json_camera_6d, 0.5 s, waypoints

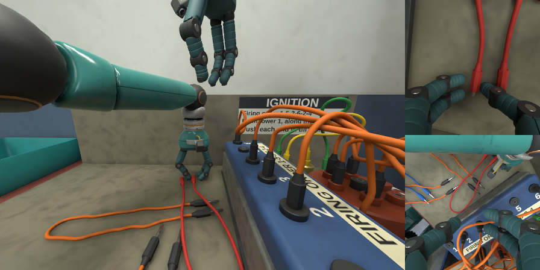R 14 -99 218, 0 97 23, 58 -18 79, 30, tips 0 -24 146, 12 23 146, -12 23 146. L -25 126 425, 0 97 23, -98 4 -21, 19, tips 0 19 145, 12 -18 146, -12 -18 146. Base. Head -4 13. Camera 1069, 0 -97 -23
{"right": {"position": [0.014, -0.099, 0.218], "rotation": [-0.814, -0.137, 0.564, 0.581, -0.184, 0.793], "gripper": 0.030, "thumb": [0.000, -0.024, 0.146], "index": [0.012, 0.023, 0.146], "middle": [-0.012, 0.023, 0.146]}, "left": {"position": [-0.025, 0.126, 0.425], "rotation": [0.211, 0.225, -0.951, -0.978, 0.044, -0.206], "gripper": 0.019, "thumb": [0.000, 0.019, 0.145], "index": [0.012, -0.018, 0.146], "middle": [-0.012, -0.018, 0.146]}, "base": [0.000, 0.000, 0.000], "head": [-0.075, 0.234]}

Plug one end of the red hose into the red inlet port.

{"right": {"position": [0.014, -0.100, 0.218], "rotation": [-0.814, -0.137, 0.564, 0.581, -0.185, 0.793], "gripper": 0.030, "thumb": [0.000, -0.024, 0.146], "index": [0.012, 0.024, 0.146], "middle": [-0.012, 0.023, 0.147]}, "left": {"position": [-0.027, 0.129, 0.420], "rotation": [0.180, 0.225, -0.958, -0.984, 0.036, -0.176], "gripper": 0.022, "thumb": [0.000, 0.019, 0.146], "index": [0.012, -0.020, 0.147], "middle": [-0.012, -0.020, 0.147]}, "base": [0.000, 0.000, 0.000], "head": [-0.075, 0.234]}
